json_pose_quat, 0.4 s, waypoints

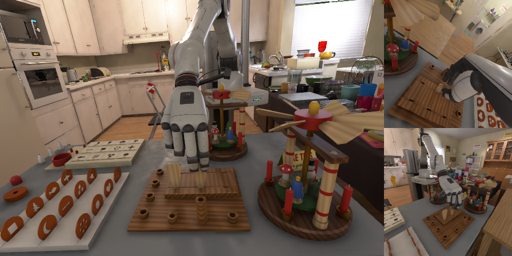R 722 -381 112, 0 0 -100, 96 -29 0, 20, tips 21 46 176, 34 87 178, 9 87 178, -14 57 94, -31 56 84. Base. Camera 1154 -481 371, -92 19 -35, 23 97 -8
{"arm": {"position": [0.722, -0.381, 0.112], "rotation": [0.003, -0.804, -0.595, 0.000], "gripper": 0.020, "thumb": [0.021, 0.046, 0.176], "index": [0.034, 0.087, 0.178], "middle": [0.009, 0.087, 0.178], "ring": [-0.014, 0.057, 0.094], "little": [-0.031, 0.056, 0.084]}, "base": [0.000, 0.000, 0.000]}

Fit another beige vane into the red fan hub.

{"arm": {"position": [0.721, -0.382, 0.098], "rotation": [0.001, -0.804, -0.595, -0.001], "little": [-0.030, 0.056, 0.084]}}
